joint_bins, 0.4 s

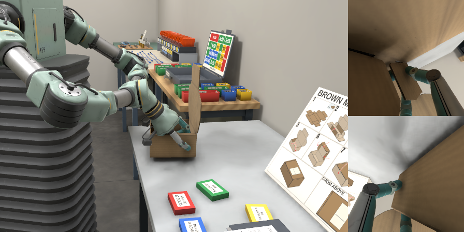R joints 59 30 -82 102 49 -72 -6, 587 -56 54, 60 27 -76, -31 95 9, 3, tips 0 -17 144, 3 3 145, -6 3 144. L joints 53 31 -91 111 35 -107 41, 543 149 29, 77 15 -62, -18 98 1, 0, tips 0 6 145, -1 -6 143, -9 -5 147. Torso joints 363. Base. Camera 703 -1127 478, -14 95 -29, 99 15 2

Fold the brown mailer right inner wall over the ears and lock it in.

114 121 128 131 85 107 154 17 128 113 135 146 139 142 110 138 139 128 128 128 128 128 128 128 58 128 128 128 128 128 128 128 128 128 128 128 128 128
